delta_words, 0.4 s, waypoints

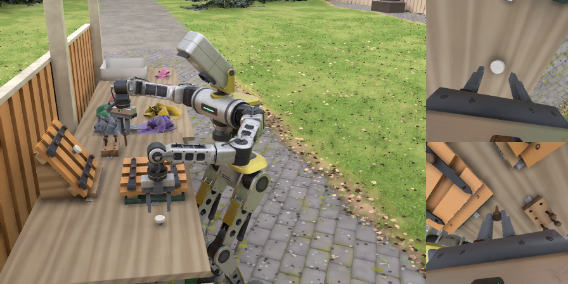R -393 652 1751, 0 100 0, -93 0 37, 18. L -182 750 1257, 0 100 0, 99 0 15, 55. Base. Camera 818, 0 37 93, 100 -1 0

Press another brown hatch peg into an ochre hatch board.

R right 47 down 7 near 83 tipaway 0 close 18 L right 0 tipaway 0 B500500500
